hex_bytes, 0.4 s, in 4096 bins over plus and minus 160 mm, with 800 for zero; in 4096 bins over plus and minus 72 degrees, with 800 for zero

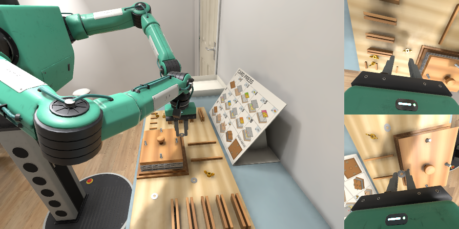R 8 427 572, 1 100 0, -100 1 -5, 22. L -23 438 781, 0 100 1, 5 1 -100, 40. Base. Camera 1360, -4 51 86, 100 7 0

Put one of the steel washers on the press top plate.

7638DC80D800800800CED800800800800800800A1E800800800
